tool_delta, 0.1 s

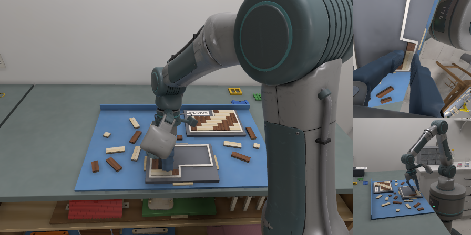R -6 539 464, 1 95 -32, 3 -32 -95, 21. Base. Camera 597, 2 61 79, 100 -4 0

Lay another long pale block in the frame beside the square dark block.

R456476489508498507539 B500500500
